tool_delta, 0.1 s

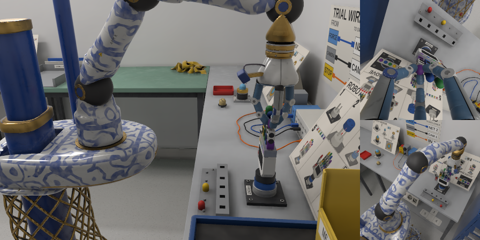R 206 281 690, -2 100 1, 12 -1 99, 12, tips 0 -15 146, 12 8 146, -11 7 146. Base. Camera 1311, -1 37 93, 100 4 0

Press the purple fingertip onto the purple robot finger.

R500500502500500500488t500511495i486491491m512493493 B500500500
